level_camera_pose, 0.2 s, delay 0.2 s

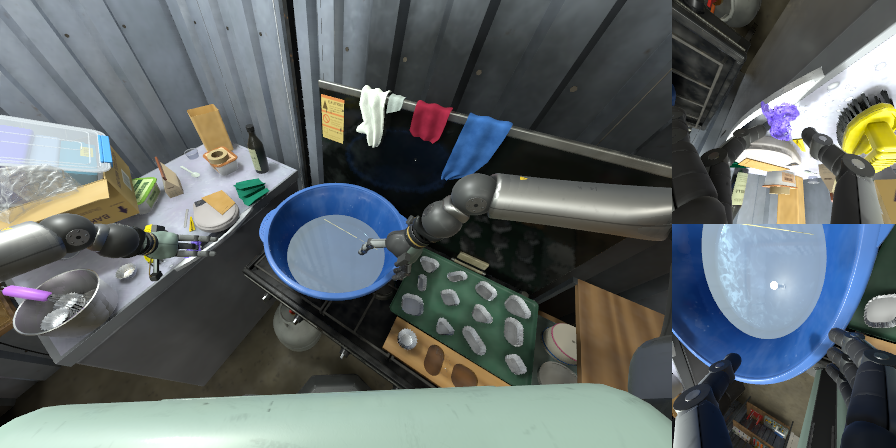R 129 562 330, -38 92 12, 87 40 -29, 100, tips 0 -60 145, 23 58 147, 0 58 146, -23 58 147. L -492 607 404, -3 87 49, -100 -1 -5, 40, tips 0 30 145, 23 -103 129, 0 -28 146, -23 -103 129. Base. Head -2 50. Camera 1517, 0 77 64, 100 0 0
R532641333462592512587540471100t500500500i500500500m500500500r500500500 L377652351497587549400499495040t500500500i500500500m500500500r500500500 B500500500 E500500

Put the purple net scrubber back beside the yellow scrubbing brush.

L378657356497587550400499495040
